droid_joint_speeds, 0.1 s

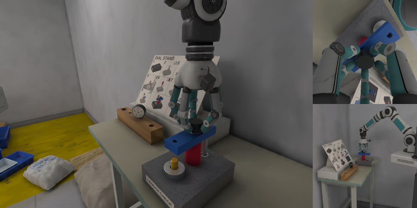R joints 4 38 87 0 55 -108, 661 -40 171, 0 0 -100, -25 97 0, 45, tips 0 -30 147, 29 -9 147, 18 25 146, -18 25 147, -29 -9 147. Torso joints 719. Camera 470 -358 342, 26 91 -32, 96 -29 -2

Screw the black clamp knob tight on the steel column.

[0.00, -0.01, 0.02, -0.01, -0.01, -1.94, 0.72, 0.000, 0.000, 0.000, 0.000, 0.000, 0.000, 0.000, 0.000, 0.000, 0.000, 0.000, 0.000, 0.000, 0.000, 0.000, 0.000]
